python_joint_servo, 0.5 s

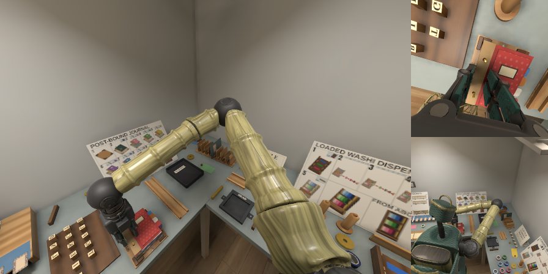R joints 107 21 72 126 -84 -71 -99, 500 81 69, 1 1 -100, 35 -94 -1, 29. Torso joints 562. Base. Head -29 30. Camera 130 -44 635, 76 -42 -50, -49 -87 0
arm.servo_j([1.873, 0.369, 1.261, 2.194, -1.462, -1.241, -1.730])
arm.gripper.move(0.029)
torso.move(0.562)
base.move(0.000, 0.000, 0.000)
head.move(-0.507, 0.522)

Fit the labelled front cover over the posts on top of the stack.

arm.servo_j([1.947, 0.501, 1.301, 2.191, -1.354, -1.301, -1.714])
